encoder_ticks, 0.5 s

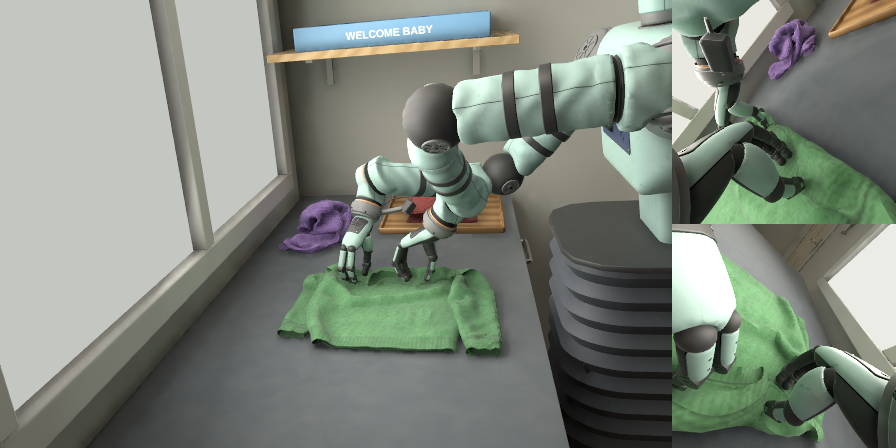R joints 41 16 -22 77 72 -83 -8, 547 -67 798, 0 1 -100, 50 87 1, 26, tips 13 20 104, 18 58 105, 4 58 105. L joints 95 16 -111 98 57 -72 134, 429 -64 798, 0 1 -100, -97 26 0, 26, tips 13 -20 104, 18 -59 105, 4 -59 105. Torso joints 250. Base. Camera 329 1025 1290, 21 -92 -32, -98 -20 -9
2515,2234,1801,2929,2862,1104,1953,26,13,20,104,18,58,105,4,58,105,3125,2229,785,3165,2697,1225,3576,26,13,-20,104,18,-59,105,4,-59,105,250,0,0,2048

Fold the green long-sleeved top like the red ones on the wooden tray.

2514,2232,1800,2925,2859,1110,1946,18,12,24,104,18,53,105,4,54,105,3121,2228,784,3163,2692,1225,3578,19,13,-24,104,18,-55,105,4,-55,105,250,0,0,2048
